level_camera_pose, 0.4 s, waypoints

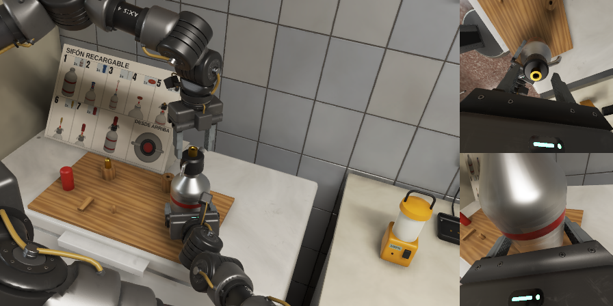R -25 766 814, -17 31 94, 98 0 18, 96. L -24 584 814, 0 100 0, 86 0 52, 64. Base. Camera 842, 6 58 81, 99 -10 0
R494691453483531594598500518096 L494646453500600500586500552064 B500500500

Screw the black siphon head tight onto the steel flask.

R494691454483531594598500518086 L494646454500600500507500600064
